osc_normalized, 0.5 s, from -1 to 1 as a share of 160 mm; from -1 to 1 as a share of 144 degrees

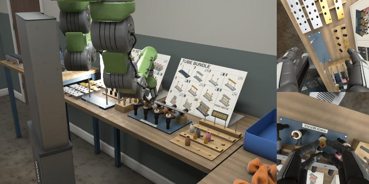R 427 185 951, 0 0 -100, -55 84 0, 12, tips 18 -14 146, 18 14 146, -18 5 143, -18 -7 144. L 302 589 1068, 0 0 -100, 100 -9 0, 126, tips 18 74 147, 18 -74 147, -18 -74 147, -18 74 147. Base. Camera -263 -995 1529, 44 82 -35, 88 -48 0

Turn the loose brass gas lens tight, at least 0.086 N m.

[-0.009, -0.120, 0.001, -0.003, -0.001, -0.439, 1.00, 0.000, 0.000, 0.000, 0.000, 0.000, 0.000, 0.000, 0.000, 0.000, 0.000, 0.000, 0.000, 0.000, 0.000, 0.000, 0.000, 0.000, 0.000, -1.00, 0.000, 0.000, 0.000, 0.000, 0.000, 0.000, 0.000, 0.000, 0.000, 0.000, 0.000, 0.000, 0.000, 0.000, 0.000]
